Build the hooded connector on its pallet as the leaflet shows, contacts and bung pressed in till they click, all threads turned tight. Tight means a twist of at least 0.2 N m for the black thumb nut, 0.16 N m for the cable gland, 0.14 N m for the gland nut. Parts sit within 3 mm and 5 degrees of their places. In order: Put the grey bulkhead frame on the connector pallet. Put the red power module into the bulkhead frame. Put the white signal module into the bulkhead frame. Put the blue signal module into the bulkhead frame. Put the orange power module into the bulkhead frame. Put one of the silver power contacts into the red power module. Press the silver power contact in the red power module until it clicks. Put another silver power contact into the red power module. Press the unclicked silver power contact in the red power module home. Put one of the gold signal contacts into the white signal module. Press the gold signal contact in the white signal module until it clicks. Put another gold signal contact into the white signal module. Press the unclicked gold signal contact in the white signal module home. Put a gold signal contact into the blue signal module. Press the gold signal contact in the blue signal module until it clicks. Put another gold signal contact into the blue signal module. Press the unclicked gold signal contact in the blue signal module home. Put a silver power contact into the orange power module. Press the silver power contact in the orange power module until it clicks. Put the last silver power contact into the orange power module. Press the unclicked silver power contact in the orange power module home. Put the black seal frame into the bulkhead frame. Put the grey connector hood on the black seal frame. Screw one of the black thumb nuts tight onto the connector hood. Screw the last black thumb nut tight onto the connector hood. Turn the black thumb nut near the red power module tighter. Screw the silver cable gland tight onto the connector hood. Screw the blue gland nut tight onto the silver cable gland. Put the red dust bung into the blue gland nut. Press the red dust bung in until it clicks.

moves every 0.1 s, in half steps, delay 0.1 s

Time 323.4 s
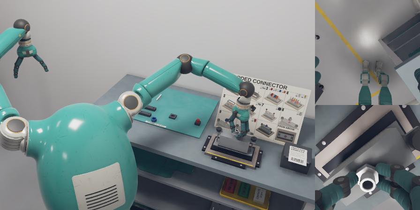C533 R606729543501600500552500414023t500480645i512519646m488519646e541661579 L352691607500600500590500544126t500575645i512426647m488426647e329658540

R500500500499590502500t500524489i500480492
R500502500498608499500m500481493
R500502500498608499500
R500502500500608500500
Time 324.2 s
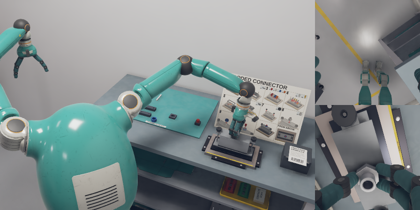C533 R606730543500600500423500437022t500480645i512519646m488519646e542663579 L352691607500600500590500544126t500575645i512426647m488426647e329658540

R501502498500610500500
R503502499500610500500
R503502499497610501500
R503502499497608501500
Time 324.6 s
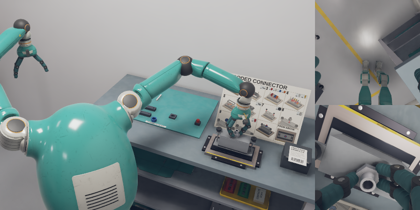C533 R606730543500600500400500502022t500480645i512519646m488519646e542664580 L352691607500600500590500544126t500575645i512426647m488426647e329658540

R501502498498608499500
R501500498498610499500
R501500498498610499500
R501502498500608500500
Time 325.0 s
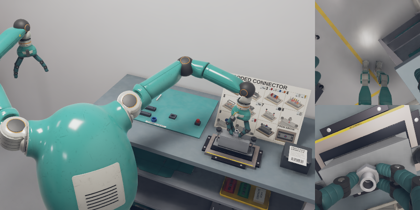C533 R606730543500600500432500574022t500480645i512519646m488519646e542665580 L352691607500600500590500544126t500575645i512426647m488426647e329658540

R501500498498608499500
R501500498498610499500
R501500498498610499500
R501500498498608499500
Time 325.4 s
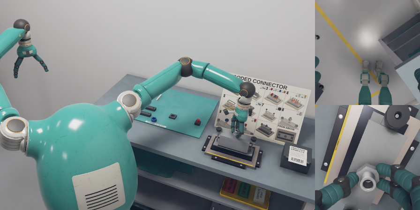C533 R606730543500600500517500599022t500480645i512519646m488518646e542666580 L352691607500600500590500544126t500575645i512426647m488426647e329658540

R501500498498608499500
R500500500498610499500
R500500500498610499500
R500500500498610499500
